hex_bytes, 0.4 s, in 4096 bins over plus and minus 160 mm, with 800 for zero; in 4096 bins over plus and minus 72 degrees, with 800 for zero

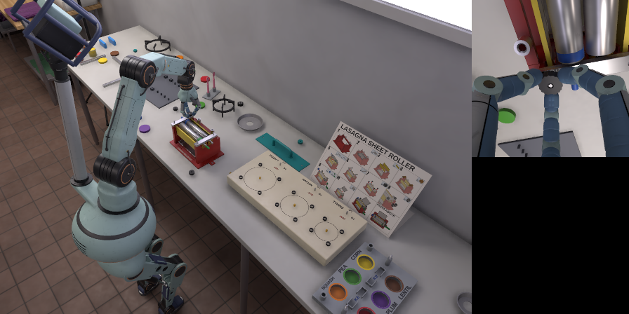R -227 1103 1471, 1 100 0, -100 1 5, 21, tips 0 -18 146, 17 8 146, -15 10 145. Base. Camera 1250, 0 69 72, 100 0 0

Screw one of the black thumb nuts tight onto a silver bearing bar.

7EE7F58017F57F9D21F48800800800800800800800800800800800800
